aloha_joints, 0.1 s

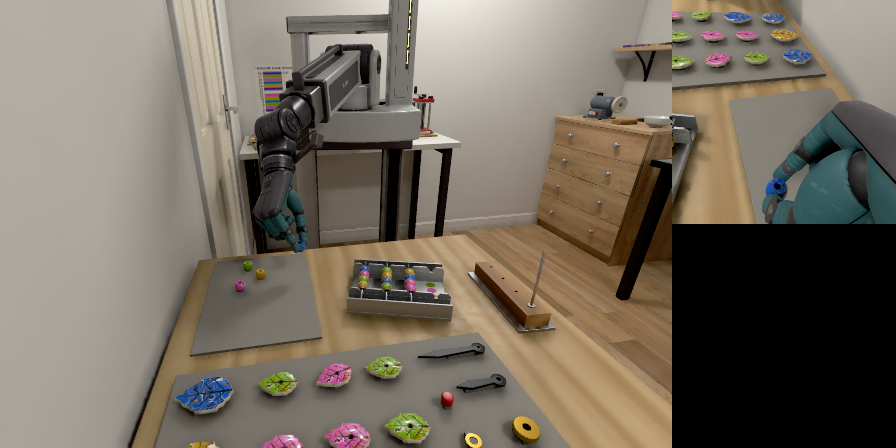R joints 17 77 40 21 -44 9, 657 -102 78, 9 43 -90, 88 -45 -12, 0, tips 14 36 122, 17 63 122, 7 32 75, -8 28 68, -17 30 58. Torso joints 683. Camera 1247 -14 372, -92 -3 -40, -2 100 -2
[0.300, 1.341, 0.040, 0.367, -0.760, 0.151, 0.00, 0.014, 0.036, 0.122, 0.017, 0.063, 0.122, 0.007, 0.032, 0.075, -0.008, 0.028, 0.068, -0.017, 0.030, 0.058, 0.683]

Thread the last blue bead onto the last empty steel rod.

[0.211, 1.381, 0.046, 0.223, -0.819, 0.400, 0.00, 0.016, 0.048, 0.118, 0.018, 0.052, 0.120, 0.007, 0.031, 0.072, -0.008, 0.028, 0.065, -0.017, 0.031, 0.058, 0.683]
